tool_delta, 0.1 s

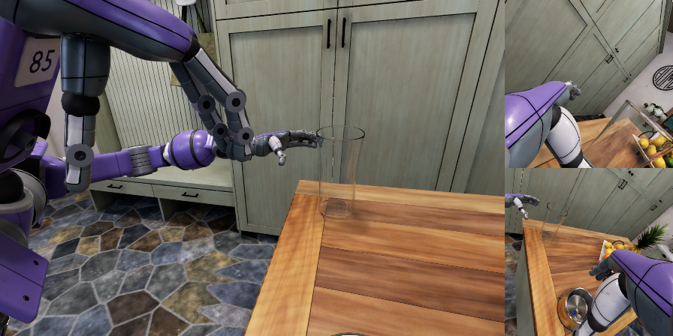R -80 83 208, 0 100 0, 89 0 45, 96, tips 15 -12 123, 21 106 124, 4 106 125, -13 107 122. L 118 292 703, 73 23 -65, -68 9 -73, 96, tips 16 36 106, 21 -130 107, 4 -130 108, -13 -131 105. Camera 441, -3 42 90, 100 7 0

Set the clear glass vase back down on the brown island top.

R500500500 L507499486499500500500t500500500i500499500m500500500r500500500
